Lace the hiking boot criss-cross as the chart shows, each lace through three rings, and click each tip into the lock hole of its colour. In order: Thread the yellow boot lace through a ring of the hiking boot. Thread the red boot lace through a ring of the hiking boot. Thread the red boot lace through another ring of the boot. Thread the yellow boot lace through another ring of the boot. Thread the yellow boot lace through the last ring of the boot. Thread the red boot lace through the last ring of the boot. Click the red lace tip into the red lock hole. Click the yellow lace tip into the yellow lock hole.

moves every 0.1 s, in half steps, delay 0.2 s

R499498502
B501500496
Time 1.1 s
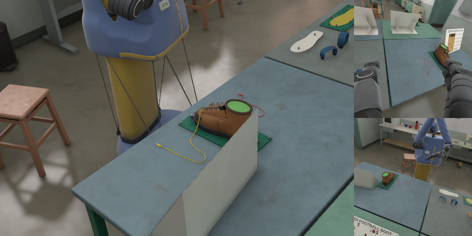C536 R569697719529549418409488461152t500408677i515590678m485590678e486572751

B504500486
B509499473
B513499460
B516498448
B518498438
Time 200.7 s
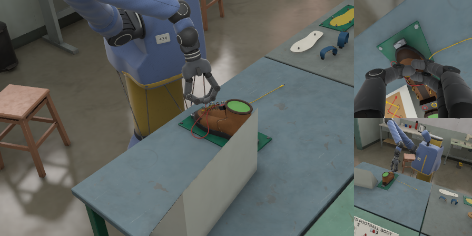C536 R503758618518596477596488524000t500493658i515506659m485505659e390629638

hold
hold
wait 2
R499490506e487512489
R496482507501500498500e473522484
R497476497503506489500e448544472
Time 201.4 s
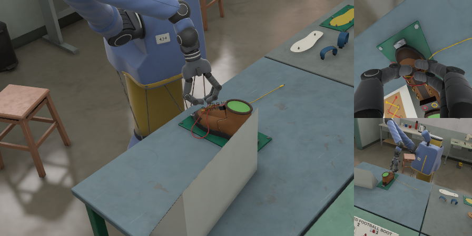C536 R503758618518596477596488524004t500486659i515512660m485513660e389630638

R501476485505512480500e424570459
R502478473507518471500e407590455
R506478466510520465500
R509476461513522460500
R511476454517526453500
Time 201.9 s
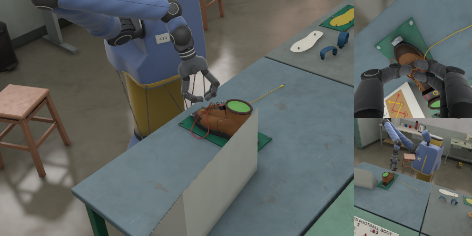C536 R503753614532593479595471513004t500486659i515513660m485513660e370647629

R512478450521528450500e390606490
R506486466514518466500
R503492489
hold
hold
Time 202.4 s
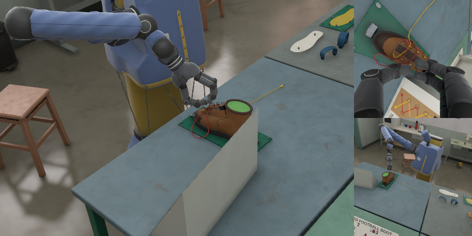C536 R506748604557580483580441489004t500486659i515513660m485513660e351664626

R488500484525518508500
R476504463550538519500
R474506455559544523500e550482484
R475510459558544525500e555484480
R478516460556546527500e568490473
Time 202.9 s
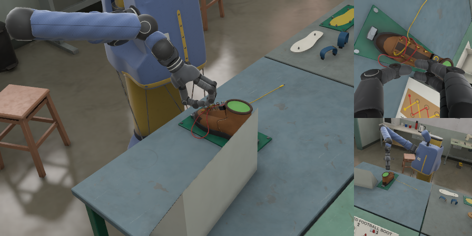C536 R504749600551586490580449468004t500486659i515513660m485513660e354663625

R482528461553548532500e583494467
R486540466550548535500e594500464
R489550472545544534500e596508462
R496552483531532525500e572518468
R499548494516516517500e542532471
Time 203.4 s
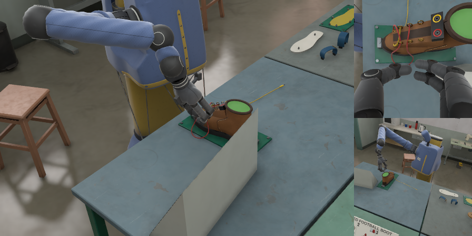C536 R497758589526594523558504419004t500486659i515513660m485513660e377662617

R499528502506506507500e518530481
hold
hold
hold
hold
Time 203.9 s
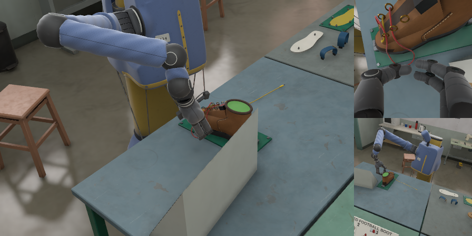C536 R496766587520593531547519414004t500486659i515513660m485513660e382666613

hold
R517512510499500506500
R529526518501498512500
R529526518500498510500
R518516514
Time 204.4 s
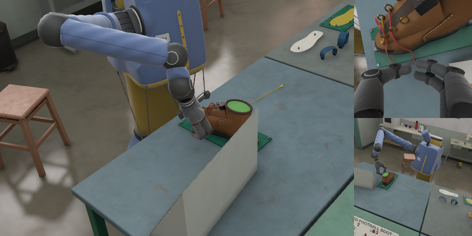C536 R499768588517593531547520414004t500486659i515513660m485513660e389666612

R509512512
R507512511500500500500
R506512509
R504510507
R501508506
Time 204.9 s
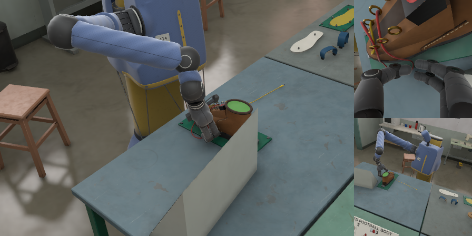C536 R502773591514594532547522415004t500486659i515513660m485513660e392668610

R501508506
hold
hold
hold
Rt500506500i500494500m500495500
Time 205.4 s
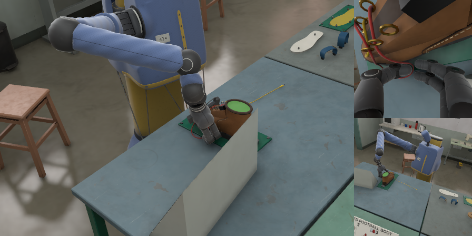C536 R503776592514594532547522415004t500486659i515513660m485513660e392669610

hold
Rm500495500
Rt500501499i500498499m500499499
R501498504t500503497i500496497m500497498
Rt500505496i500494496m500495497
Rt500506496i500493496
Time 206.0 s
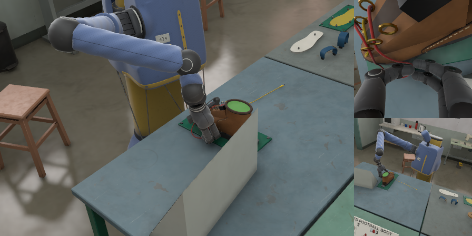C536 R503776592514594532547522415000t500492658i515508661m485508660e392669610

Rm500496498
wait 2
R496496501
R487498497e496496501
R478498493t500503499i500495498
R475498492t500501500i500497499m500499500
